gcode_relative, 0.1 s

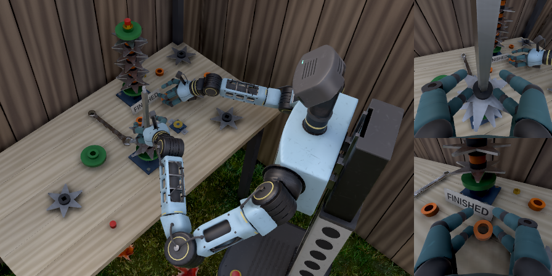R 660 -240 41, 85 17 -50, 19 -98 0, 31, tips 19 -23 131, 19 24 131, -19 24 131, -19 -24 131. L 571 40 191, 68 -53 -50, -61 -79 0, 53, tips 19 35 131, 19 -35 131, -19 -26 130, -19 26 130. Base. Camera 20 885 1429, 22 -57 -79, -90 -43 5

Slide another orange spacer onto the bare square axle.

T1 G91 G1 X-3.4 Y6.7 Z17.0 A0.1 B0.1 C0.6 S31.0
T2 G91 G1 X-7.7 Y13.5 Z3.7 A0.0 B0.0 C0.5 S53.9
T2 M100 (middle) 0.0 -2.7 0.4
T2 M100 (ring) 0.0 2.6 0.2
